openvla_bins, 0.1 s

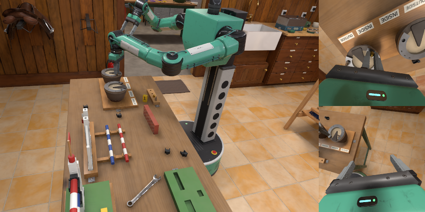R -234 -538 1575, -52 85 12, -63 -47 62, 110. L -260 -210 1335, -10 83 54, -29 50 -82, 12. Base. Camera 698, 9 -83 -55

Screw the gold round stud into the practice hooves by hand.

128 128 128 128 128 128 255 128 128 128 124 163 152 0 128 128 128
